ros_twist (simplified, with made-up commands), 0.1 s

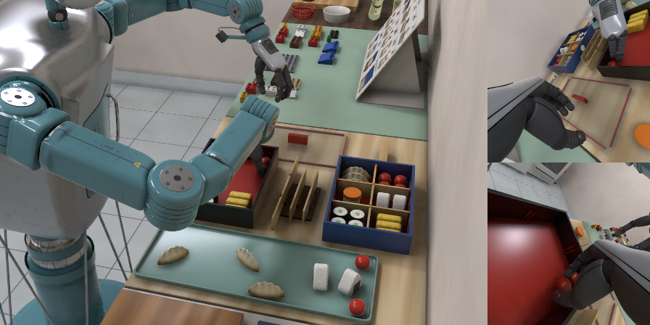R 507 39 833, 20 6 -98, -27 96 0, 17, tips 15 24 125, 15 69 126, 6 44 70. L 529 259 911, 0 0 -100, -77 64 0, 40, tips 15 -20 124, 21 -74 125, 4 -74 125. Base. Camera 550 -1079 1590, -6 83 -55, 100 6 -1

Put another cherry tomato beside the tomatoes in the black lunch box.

right_twist: {linear: {x: 0.000, y: 0.000, z: 0.020}, angular: {x: 0.00, y: 0.00, z: 0.00}}
right_gripper: {position: 0.016}
right_thumb: {thumb_x: 0.000, thumb_y: 0.000, thumb_z: 0.000}
right_index: {index_x: 0.002, index_y: -0.012, index_z: 0.002}
right_middle: {middle_x: 0.000, middle_y: 0.000, middle_z: 0.000}
left_twist: {linear: {x: 0.000, y: 0.000, z: 0.000}, angular: {x: 0.00, y: 0.00, z: 0.00}}
left_gripper: {position: 0.040}
left_thumb: {thumb_x: 0.000, thumb_y: 0.000, thumb_z: 0.000}
left_index: {index_x: 0.000, index_y: 0.000, index_z: 0.000}
left_middle: {middle_x: 0.000, middle_y: 0.000, middle_z: 0.000}
cmd_vel: {linear: {x: 0.000, y: 0.000}, angular: {z: 0.00}}
